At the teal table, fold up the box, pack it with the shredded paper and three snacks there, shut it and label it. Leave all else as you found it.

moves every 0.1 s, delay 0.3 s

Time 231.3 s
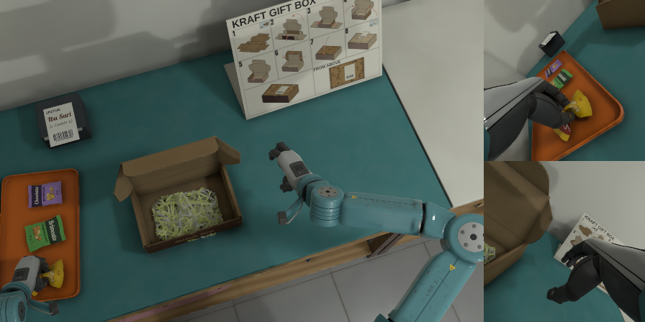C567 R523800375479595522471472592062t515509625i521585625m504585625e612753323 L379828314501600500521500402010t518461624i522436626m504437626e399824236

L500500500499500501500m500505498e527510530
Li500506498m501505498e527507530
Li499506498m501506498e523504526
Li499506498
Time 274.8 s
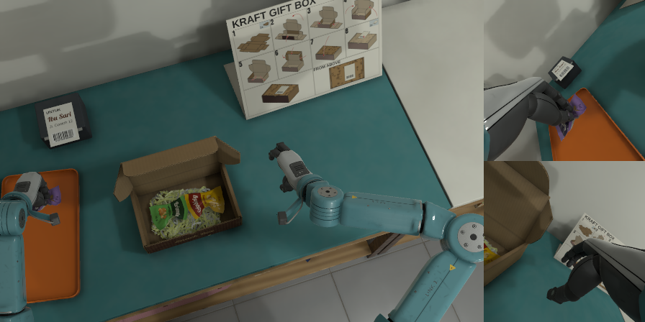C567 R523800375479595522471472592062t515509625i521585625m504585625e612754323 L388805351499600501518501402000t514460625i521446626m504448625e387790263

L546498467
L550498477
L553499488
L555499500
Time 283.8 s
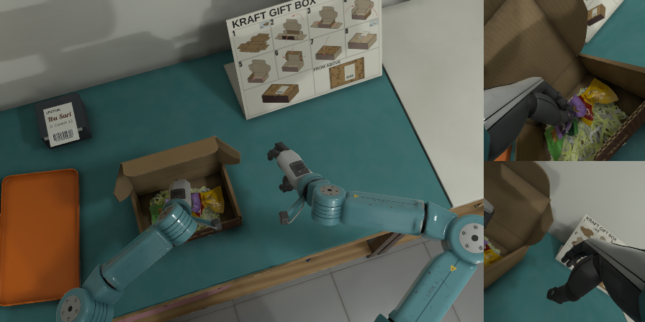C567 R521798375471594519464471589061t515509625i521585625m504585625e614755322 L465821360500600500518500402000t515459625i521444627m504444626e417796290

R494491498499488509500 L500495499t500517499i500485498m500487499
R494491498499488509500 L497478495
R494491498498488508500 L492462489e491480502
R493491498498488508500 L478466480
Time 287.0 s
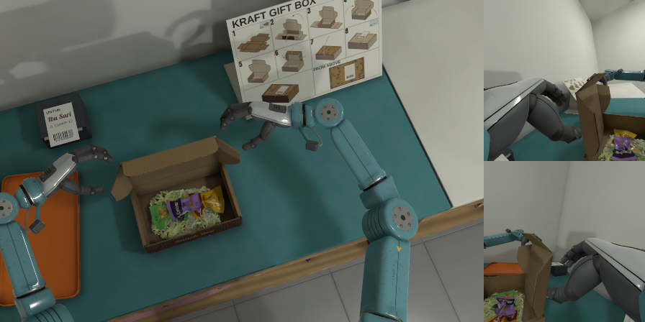C567 R493784390429562466430445545060t515510625i521585625m504585625e581783339 L425784368577562515471555422061t515491624i521416625m504415625e401793280

R478500484501499501500 L526500500501500500500
R479501486 L525501501502500500500
R480501487502499502500 L524501501503501500500t501498500
R485503483507498504500t502501500e502508497 L521503495508502500500
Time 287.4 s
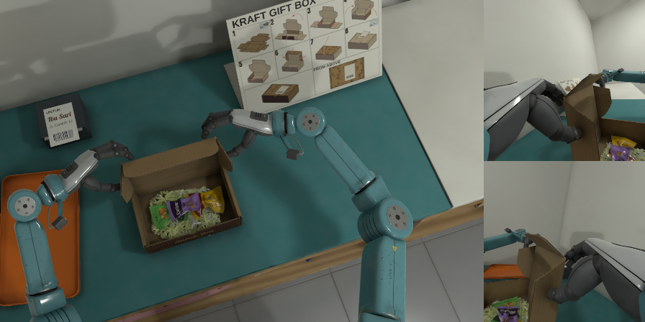C567 R484784385429562466430444544061t514509625i521585625m504585625e580785339 L435784368577562515471556422062t514492624i521416625m504415625e404798280

R492506479512497508500e509516494 L518506487514504500500t502497500
R501510475516494511500t501504500i500497500m500498500 L514510479520506501500
R507514473519492512500t500508500i500495500m500497500 L511514475523508501500t501496500
R508518474521490512500t499508500i500494500 L508517474524510502500e506526484
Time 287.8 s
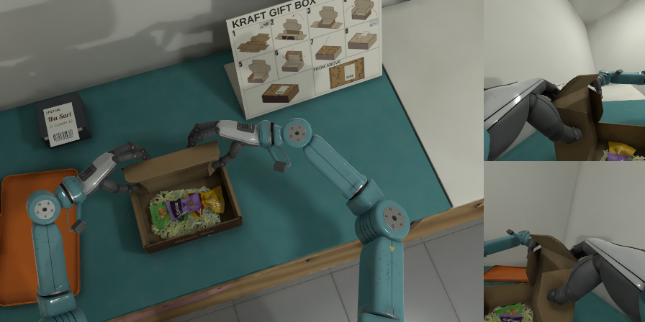C567 R478786376426560471433433533063t515507625i521585625m504585625e581789338 L445786365577560522467566433063t515493624i521415625m504415625e406804278

R508521476521488512500t499509500i500492500m500497500 L507520475524512503500e508520488
R507523479520486510500m500497499 L506523479523513503500e510515494
R506525482519486508500t499503500 L506524482521514504500
R505526485519486507500t499500500i501495500m500499500 L505525486519514505500
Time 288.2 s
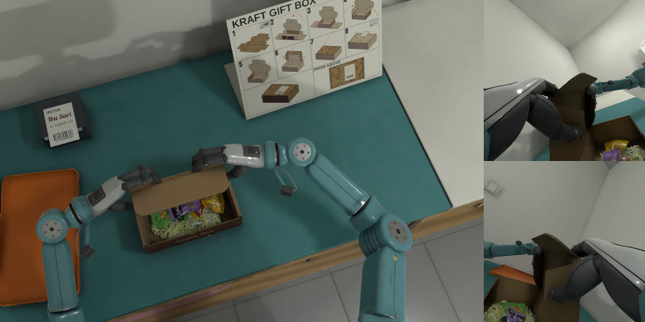C567 R481792367420555477443418506055t515512625i521584625m504582626e583802332 L448792356578555529457581461061t516491624i521415625m504415625e409815272

R504523488517487505500i501496500 L503522489517513506500t498498501
R502515493510491503500t499498500i501497500 L502514493511509504500
hold
R500501500501499500500i500498500m500501500
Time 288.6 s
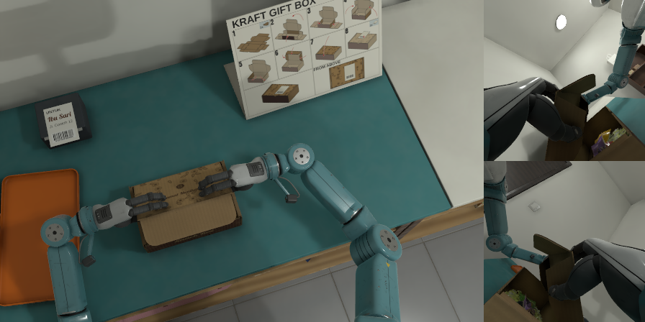C567 R484802360419553475455416470053t515513625i521582626m504580625e578809330 L450802349580553529446584496061t516491625i521415625m504415625e412818272

R500500500
Rt499500500 Lt499498499
R502500500t499501500i501497500 L498499500
R512497503497503499500t499506499i501494499m500498499 L488496498498499499500
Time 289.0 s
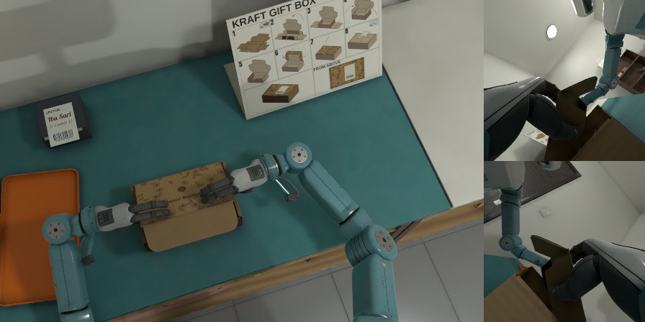C567 R484803360419552474456416468055t515512625i521582626m504580625e577809330 L450803348580553528446584498061t515491625i521415625m504415625e413818273

R524494506495505499500t499511499i501491499m500496499e525498495 L477494495496498498500t500497500i500503500m500502500
R530495508497504499500t499513498i500490499 L473495493496499498500t500501500i500501500m501500500
R531497509498502499500t499510499i500491500m500496500 L474499493t500501500i500499500m501500500
R531490511495505498500t499505499m500496500e518500494 L483500495t500502500i500499500m500499500
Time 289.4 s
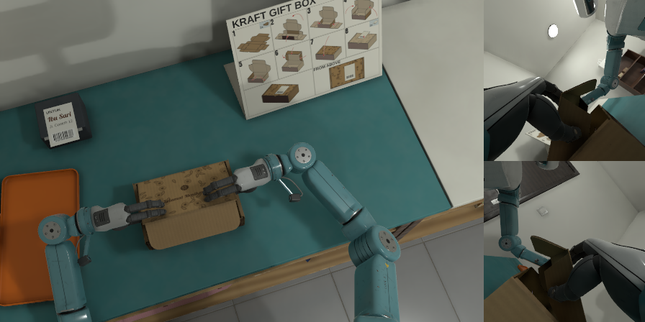C567 R491801361418552476453415474047t515516624i521579625m504578624e583809329 L444801347581552528447585494058t515489624i521417625m504416625e411817272

R530482512490509496500t501501500 Li500499500
R521483506486514493500t501493501i500504500m500502501 L500500500
R511487498485517490500t501490501i500509500m500506501
R504493495487515491500
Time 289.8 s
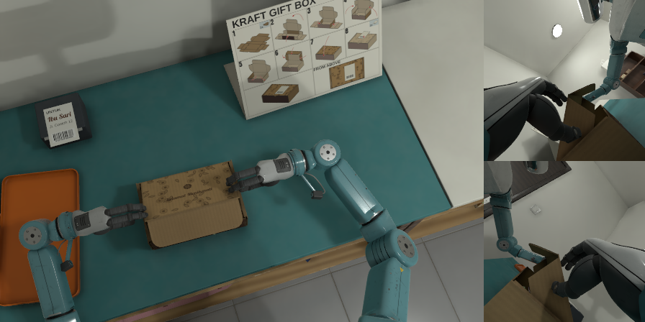C567 R502797366418554478449416485035t514523623i521572625m504574624e592807327 L438801345581552527448585494061t515491624i521415625m504415625e408816270

R502497497493508496500m500504500
R500499500498502499500
hold
hold
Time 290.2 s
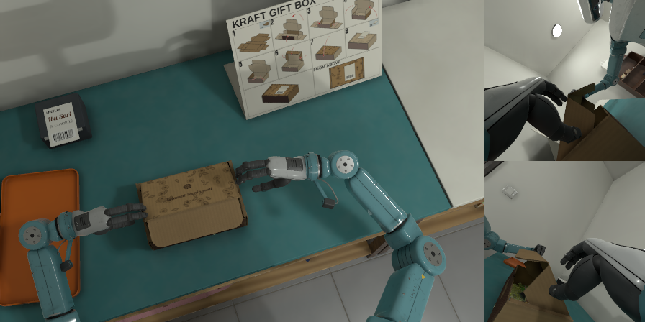C567 R505794365421560484439422510051t515514624i521580625m504580625e604803323 L438801345581552527448585494061t515491624i521415625m504415625e408816271

R501497498495505497500 Li500501500
R502494496490511493500
R501493494487516490500 L501499499i501502500
R500493494485518489500
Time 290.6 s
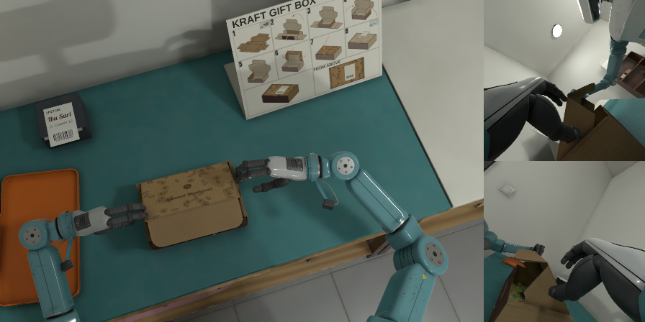C567 R505793365422561484437423514052t515514624i521580625m504580625e605802323 L438801345581552527448585494061t515491624i521415625m504415625e408816271

R499492494484518489500
R498492494484518489500e514455500
R498492494484518490500e506461502
R497492495485517490500e500472504
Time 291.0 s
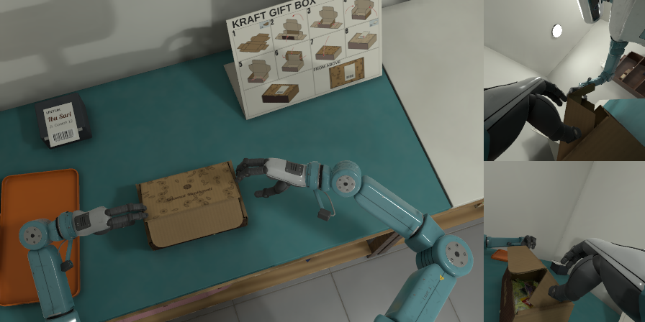C567 R506791363430570489434440545052t515514624i521580625m504580625e615787321 L439801345581552527448585494061t515491624i522416625m504415625e408816270

R496492496484518489500 Li500501501
R494491497484519489500
R492491497484520489500
R491491497484520489500 Li499501500
